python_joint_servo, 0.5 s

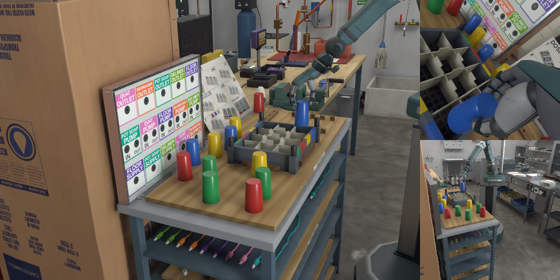R joints 51 16 120 7 0, 398 -391 190, 0 -1 -100, 63 -77 1, 39, tips 15 19 124, 24 74 125, 6 74 125. Torso joints 704. Base. Camera 1746 520 689, -63 -68 -37, -72 70 -5
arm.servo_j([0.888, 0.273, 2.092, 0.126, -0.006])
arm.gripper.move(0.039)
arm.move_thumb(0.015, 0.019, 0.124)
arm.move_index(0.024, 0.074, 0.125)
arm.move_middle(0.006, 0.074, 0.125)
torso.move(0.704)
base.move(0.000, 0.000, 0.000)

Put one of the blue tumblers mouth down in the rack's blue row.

arm.servo_j([0.877, 0.303, 2.106, 0.086, 0.002])
arm.gripper.move(0.025)
arm.move_thumb(0.016, 0.030, 0.123)
arm.move_index(0.023, 0.067, 0.124)
arm.move_middle(0.007, 0.069, 0.124)
